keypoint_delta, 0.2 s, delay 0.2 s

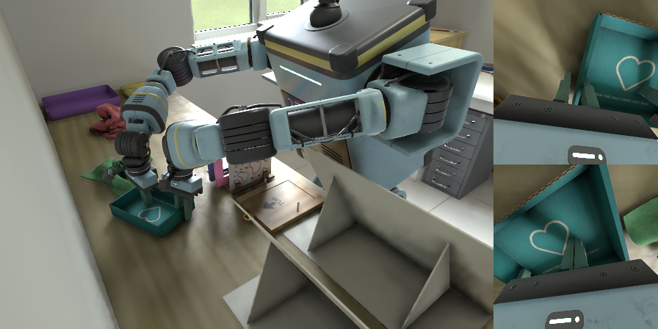R -326 619 772, 1 100 1, -69 0 72, 0. L -202 610 706, -4 99 -15, -85 4 52, 19. Base. Camera 1434, -2 54 84, 100 4 0

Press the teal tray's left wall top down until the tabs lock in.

R500513501503501499497500506 L498503502496499501504499497 B500500500
